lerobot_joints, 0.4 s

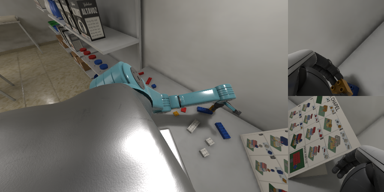R joints 90 77 -80 125 -111 61 -145, 469 -300 238, 0 0 -100, 96 29 0, 51, tips 15 14 124, 21 80 125, 4 79 125. L joints 37 21 -15 89 3 -82 39, 598 319 81, 2 0 -100, -89 -46 -1, 26, tips 15 -27 124, 24 -67 125, 7 -67 125. Torso joints 291. Base. Head 78 49. Camera 91 77 584, 14 65 -75, 98 -21 0
{"right_j1.pos": 89.6, "right_j2.pos": 77.5, "right_j3.pos": -80.2, "right_j4.pos": 124.5, "right_j5.pos": -110.7, "right_j6.pos": 60.8, "right_j7.pos": -145.0, "right_grip.pos": 53, "right_thumb_x.pos": 14.7, "right_thumb_y.pos": 13.8, "right_thumb_z.pos": 124.5, "right_index_x.pos": 20.9, "right_index_y.pos": 79.7, "right_index_z.pos": 125.3, "right_middle_x.pos": 4.2, "right_middle_y.pos": 79.1, "right_middle_z.pos": 125.3, "left_j1.pos": 37.1, "left_j2.pos": 20.7, "left_j3.pos": -15.2, "left_j4.pos": 88.8, "left_j5.pos": 3.1, "left_j6.pos": -82.3, "left_j7.pos": 39.1, "left_grip.pos": 27, "left_thumb_x.pos": 15.1, "left_thumb_y.pos": -26.6, "left_thumb_z.pos": 124.0, "left_index_x.pos": 23.9, "left_index_y.pos": -67.1, "left_index_z.pos": 125.2, "left_middle_x.pos": 6.5, "left_middle_y.pos": -67.2, "left_middle_z.pos": 125.0, "t1.pos": 291.2, "forward.pos": 0.0, "left.pos": 0.0, "turn_left.pos": 0.0, "pan.pos": 77.9, "tilt.pos": 48.6}

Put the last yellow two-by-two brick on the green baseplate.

{"right_j1.pos": 89.6, "right_j2.pos": 77.4, "right_j3.pos": -80.2, "right_j4.pos": 124.5, "right_j5.pos": -110.9, "right_j6.pos": 60.8, "right_j7.pos": -144.9, "right_grip.pos": 53, "right_thumb_x.pos": 14.6, "right_thumb_y.pos": 13.0, "right_thumb_z.pos": 124.0, "right_index_x.pos": 20.9, "right_index_y.pos": 80.2, "right_index_z.pos": 125.4, "right_middle_x.pos": 4.2, "right_middle_y.pos": 79.3, "right_middle_z.pos": 125.3, "left_j1.pos": 18.3, "left_j2.pos": 31.4, "left_j3.pos": -6.8, "left_j4.pos": 111.5, "left_j5.pos": 11.7, "left_j6.pos": -85.6, "left_j7.pos": 38.0, "left_grip.pos": 11, "left_thumb_x.pos": 17.3, "left_thumb_y.pos": -51.5, "left_thumb_z.pos": 115.0, "left_index_x.pos": 22.0, "left_index_y.pos": -54.1, "left_index_z.pos": 121.2, "left_middle_x.pos": 6.1, "left_middle_y.pos": -55.1, "left_middle_z.pos": 120.0, "t1.pos": 291.7, "forward.pos": 0.0, "left.pos": 0.0, "turn_left.pos": 0.0, "pan.pos": 77.9, "tilt.pos": 48.6}
